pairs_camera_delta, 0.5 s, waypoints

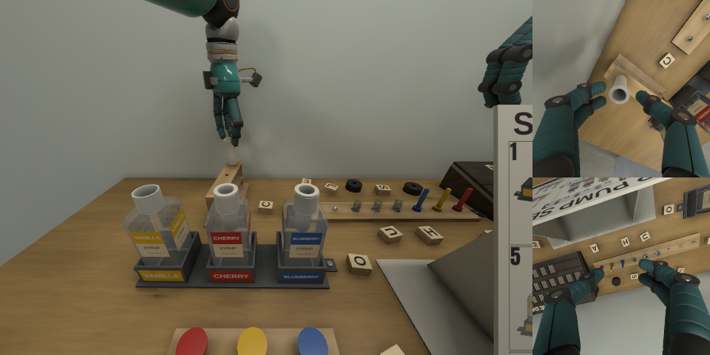R 341 -102 223, -1 86 50, -97 -12 19, 48, tips 0 -33 146, 12 32 147, -12 32 147. L -86 -100 425, -2 85 53, 48 47 -74, 41, tips 0 29 145, 12 -28 146, -12 -29 146. Base. Head 0 30. Camera 286, 0 -87 -50

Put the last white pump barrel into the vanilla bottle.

R: position x=+0 y=+0 z=+0 thumb thumb_x=+0 thumb_y=+0 thumb_z=+0 index index_x=+0 index_y=+0 index_z=+0 middle middle_x=+0 middle_y=+0 middle_z=+0 | L: position x=-1 y=+11 z=+6 rotation rx=+0.0 ry=+0.1 rz=-0.1 grip=-4 thumb thumb_x=+0 thumb_y=-4 thumb_z=+0 index index_x=+0 index_y=+4 index_z=+0 middle middle_x=+0 middle_y=+4 middle_z=+0 | head pan=-0.1 tilt=+0.0
